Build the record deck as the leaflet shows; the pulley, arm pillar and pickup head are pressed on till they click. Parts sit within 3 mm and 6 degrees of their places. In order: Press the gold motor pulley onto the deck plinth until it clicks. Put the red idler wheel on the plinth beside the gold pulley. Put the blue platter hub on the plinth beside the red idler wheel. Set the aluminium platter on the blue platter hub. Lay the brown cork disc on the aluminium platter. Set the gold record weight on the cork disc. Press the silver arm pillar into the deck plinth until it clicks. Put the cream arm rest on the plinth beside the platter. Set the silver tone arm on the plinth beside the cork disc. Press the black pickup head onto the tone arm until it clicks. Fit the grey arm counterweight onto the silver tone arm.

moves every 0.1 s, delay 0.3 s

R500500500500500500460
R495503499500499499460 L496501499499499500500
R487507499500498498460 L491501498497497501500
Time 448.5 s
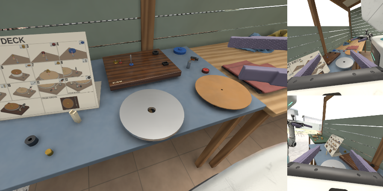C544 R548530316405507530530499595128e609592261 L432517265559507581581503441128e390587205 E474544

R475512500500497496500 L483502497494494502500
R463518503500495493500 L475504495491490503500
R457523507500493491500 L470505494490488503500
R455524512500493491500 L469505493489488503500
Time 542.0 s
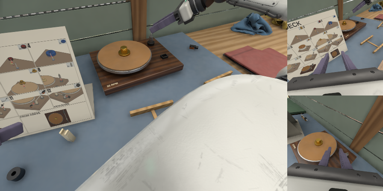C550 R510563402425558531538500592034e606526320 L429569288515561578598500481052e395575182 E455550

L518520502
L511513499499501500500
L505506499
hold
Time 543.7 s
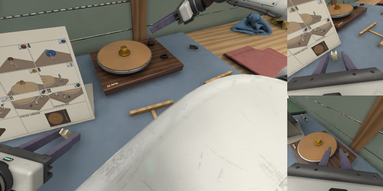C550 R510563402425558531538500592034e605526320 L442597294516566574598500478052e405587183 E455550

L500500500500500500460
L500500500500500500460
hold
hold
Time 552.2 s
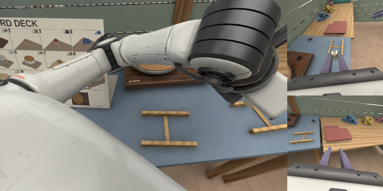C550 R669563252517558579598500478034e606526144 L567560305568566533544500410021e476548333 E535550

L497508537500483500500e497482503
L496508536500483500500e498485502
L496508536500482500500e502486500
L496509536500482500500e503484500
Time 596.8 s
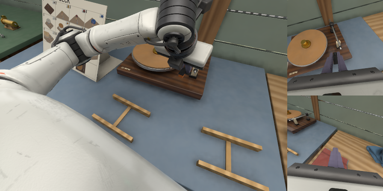C550 R641568282501558581600500498000e616538159 L540576343531579553586501449017e458546338 E535550

R463505540501492500500 L504501504499499500500
R464506540500493500500
R463506539500493500500e505512541 L500500500
R462506539500492500500e503509541
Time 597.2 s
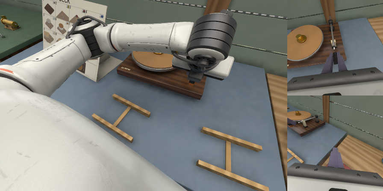C550 R625570300491558581599500511000e621546174 L546578341526579556591500458017e464542338 E535550

R463506539501492500500
R463506540501493501500
R463505540500493500500
R464505539500492500500
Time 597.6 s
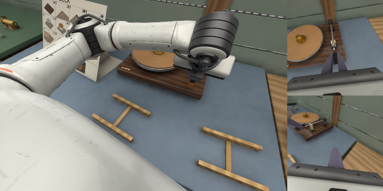C550 R608572317482558579597500522000e622552193 L546578341526579556591500458017e464542338 E535550

R464506539501492500500
R463506539501493500500
R463506539500493500500
R463506539500493500500
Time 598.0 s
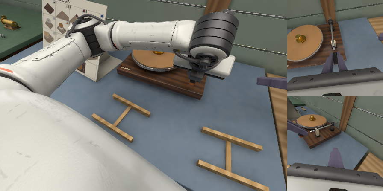C550 R592575335472558577594501534000e618555213 L546578341526579556591500458017e464542338 E535550

R464506538501493500500
R466508536501493500500
R474513529501494500500
R482518520501496500500
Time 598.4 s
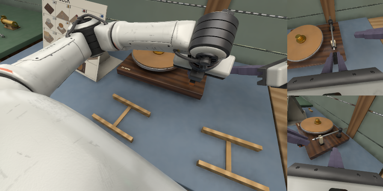C550 R575578352463558573590501544000e609556233 L546578341526579556591500458017e464542338 E535550

R492518510
R498513503
R501507500
hold
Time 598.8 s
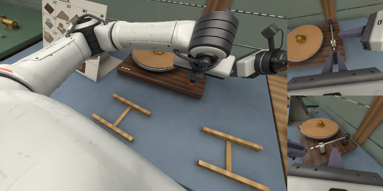C550 R565584364458557570586500552000e601558243 L546578341526579556591500458017e463542338 E535550

hold
R500500500
R500501500
R500503500 L501500504e500496500
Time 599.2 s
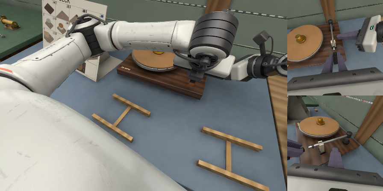C550 R565587364458557571586500551000e601559242 L546578341526579556591500458017e463542338 E535550

R500506500499500499500 L502500507500499500500e499491501
R500507500 L503500507e499491501
R500505500 L503500506e498493501
R500503500 L502500506
L502500505
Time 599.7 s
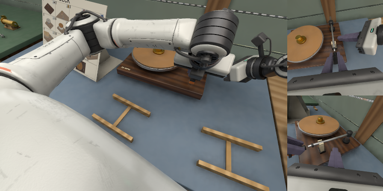C550 R565589364458558570586500551000e601559242 L546578344525579556591500459017e463539338 E535550

L503500506
L504499508
L503499508
hold
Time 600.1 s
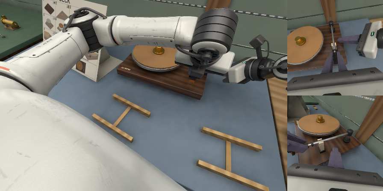C550 R565590364458558570586500551000e600560243 L547579346525580555591500458017e463538339 E535550

hold
hold
hold
R501502501
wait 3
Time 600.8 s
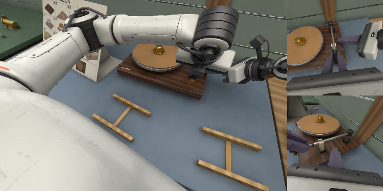C550 R565590364458558570586500551000e600560243 L548579346525580554591500458017e463538339 E535550

R501505501 L502499509502498499500
R501509501 L502499510503498498500
R500512501 L503499512504498498500
R500516500 L503499514
R501517500 L503498515504498498500
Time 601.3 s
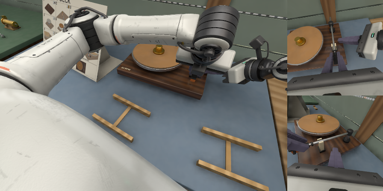C550 R565590365458557571586499551000e600561243 L548578346525580555591500459017e463538339 E535550

L504498517
L504498517504498497500
hold
hold
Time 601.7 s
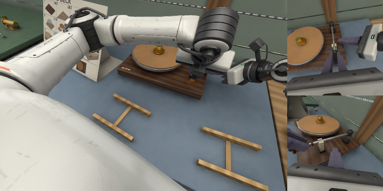C550 R565590365458555572586499551000e600562243 L548579347524579556591501459017e464538339 E535550

R502520499 L505499517
R502523499 L506499519
L507499520
L507499521505498497500
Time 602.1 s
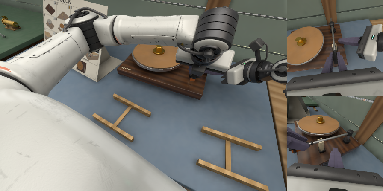C550 R565590366458555572586499551000e600562243 L548578348524579556591500460017e464539339 E535550

L506501518
hold
hold
R502518499 L503500513503499498500
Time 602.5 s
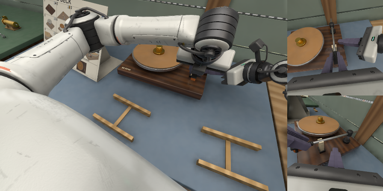C550 R565590366458554573586499551000e600562243 L549578348525579556592500460017e464539340 E535550

R502512499 L501500508502500499500
R502505500 L499501502501500499500
R501500499 L498501497500501500500
R500499499 L498501496
hold
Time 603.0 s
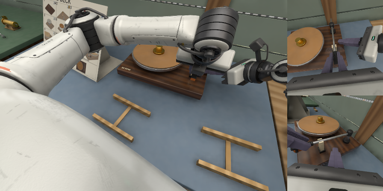C550 R565590365458556572586499551000e600561243 L548578348525579556591500459017e463539339 E535550

R500499500 L500500497
hold
hold
hold
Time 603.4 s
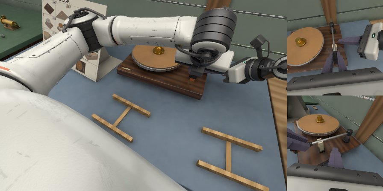C550 R565590364458558570586500551000e600560242 L547578347525578557591500459017e462539338 E535550

R500499499
hold
R500499499
hold
hold
L500500498499500500515
L501500500
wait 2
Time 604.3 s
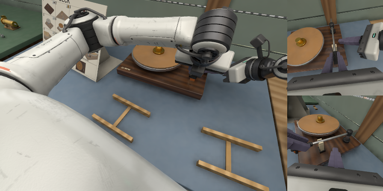C550 R565589364458558570586500551000e600560242 L547578347525579556591500459017e463539338 E535550

hold
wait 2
R500493499 L500493500
R501485497 L498486500
R500475493500502500500 L489481500501503500500
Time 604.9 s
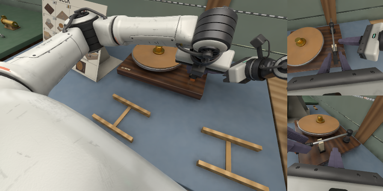C550 R565589364458558570586500551000e600560242 L548578347525579556591500459032e463539338 E535550

R498470489500504500500 L479481501502506499500
R492468484500507500500 L469487502502508498500
R488472481499510500500 L464495502503509497500
R487477482499511500500 L467499501503509497500
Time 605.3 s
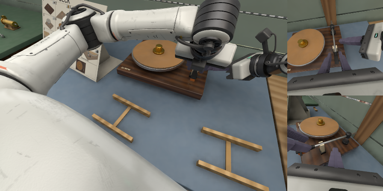C550 R565581362460558571587500549000e604556240 L544572347527578556590500456032e457536339 E535550

R489482486499509500500 L474500500502507498500
R494488490500506501500 L483500500501505500500
R496493493500504501500 L489500500500503500500
R498497497 L495500500
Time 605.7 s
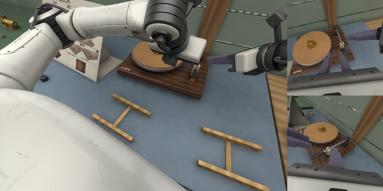C550 R560570354471558576593499536000e609551237 L530570348538574555583498445032e436537339 E535550

L498500501500500500500
hold
hold
L500500500
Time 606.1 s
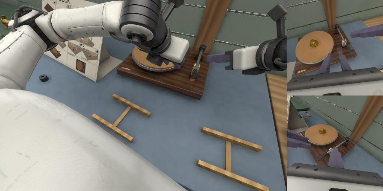C550 R559567352475558577595500531000e609550236 L526570348541574554581498441032e431537338 E535550

B500500505
B500500513
B500500522
R499500500 B500500531
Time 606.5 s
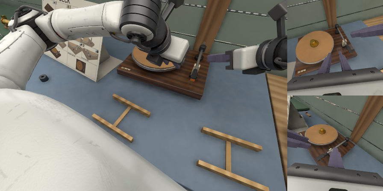C550 R559567352474558577595500532000e609550236 L526570348540574554581498442032e431537338 E535550

R499500500 L499500500 B500500540
B500500548
R499500500 B500500555
B500500561
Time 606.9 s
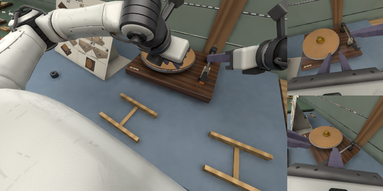C550 R558567352474558577595500532000e609550234 L526570348540574554581498442032e433537339 E535550

R499500500 B500500567
L499500500 B500500572
B500500575
B500500578
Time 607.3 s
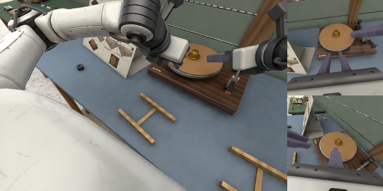C550 R558567352474558577595500532000e609550236 L526570348540574554581498442032e431537338 E535550

R500500501 L500500500 B500500580
B500500580
B500500579
B500500578
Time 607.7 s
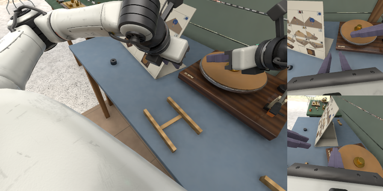C550 R558567352474558577595500532000e609550236 L526570348541574554581498442032e430537338 E535550

B500500575
B500500572
B500500567
B500500561
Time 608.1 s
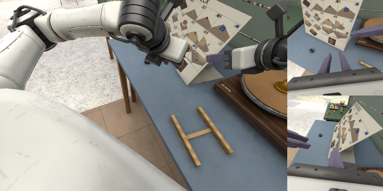C550 R558567352474558577595500532000e609550236 L526570348541574554581498442032e430537338 E535550

R501500499 B500500554
L501500500 B500500547
B500500539
B500500531
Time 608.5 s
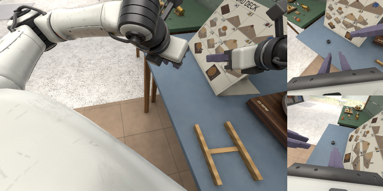C550 R558567352474558577595500532000e609550236 L526570348541574554581498441032e430537338 E535550

B500500522
R501499499 L501500500 B500500513
hold
hold
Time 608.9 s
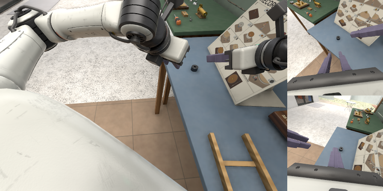C550 R558567352474558577595500531000e609550236 L526570348541574554581498442032e431537338 E535550

R501500500
hold
hold
hold
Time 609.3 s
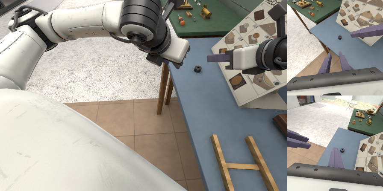C550 R558567352474558577595500532000e609550236 L526570348540574554581498442032e431537338 E535550

E489500
E465500
E433500
E401500
E376500
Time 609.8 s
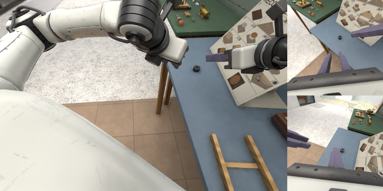C550 R553567354471558576593500536000e609550241 L520570349538574556584498446032e426537335 E532550

E362500
E362500
E376500
E402500
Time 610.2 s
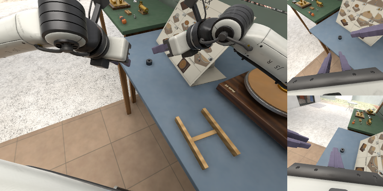C550 R490567365439558553566500575000e592550291 L464570345508574567600498491032e386537288 E504550

E436500
hold
hold
hold
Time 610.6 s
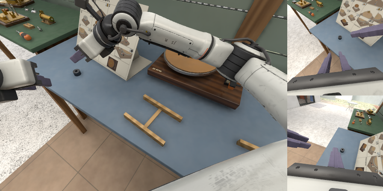C550 R430567346421558520524500597000e555550326 L416570316476574563593498537032e373537231 E478550

hold
hold
hold
R496506505501501501540
R490513512501502503540
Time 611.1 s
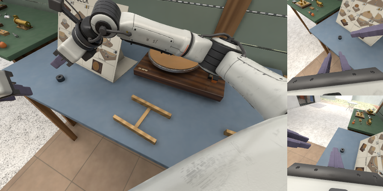C550 R425567342420558516520500598000e551550328 L412570312474574562591498541032e373537225 E475550

R483522519501503505540
R477528525502504506540
R474532528502505507540
R475532529502505507540
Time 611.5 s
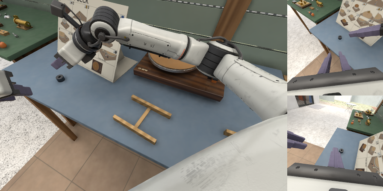C550 R421572347419555519523500597000e548554327 L412570312473574562591498541032e373537225 E475550

R478529525502504506526
R482524519502503505500
R488517512501503503500
R493512507
